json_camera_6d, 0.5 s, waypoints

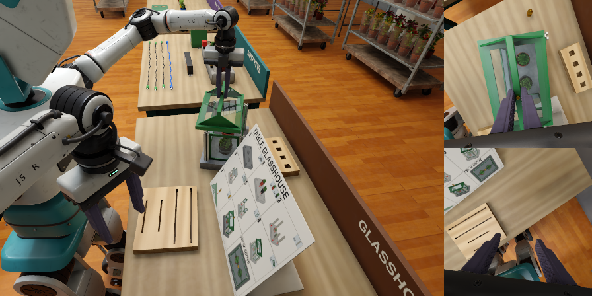R -197 145 533, -3 76 65, -55 54 -64, 72. L 2 -197 980, -4 76 65, 99 10 -5, 13. Base. Camera 768, 3 -75 -66
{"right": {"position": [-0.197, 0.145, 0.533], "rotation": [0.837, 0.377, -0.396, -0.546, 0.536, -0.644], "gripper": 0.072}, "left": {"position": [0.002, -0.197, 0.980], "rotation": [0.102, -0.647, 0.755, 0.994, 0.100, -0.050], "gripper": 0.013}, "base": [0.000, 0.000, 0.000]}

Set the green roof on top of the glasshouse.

{"right": {"position": [-0.198, 0.145, 0.534], "rotation": [0.837, 0.378, -0.395, -0.546, 0.536, -0.644], "gripper": 0.072}, "left": {"position": [0.026, -0.187, 0.996], "rotation": [0.130, -0.652, 0.747, 0.991, 0.110, -0.076], "gripper": 0.000}, "base": [0.000, 0.000, 0.000]}
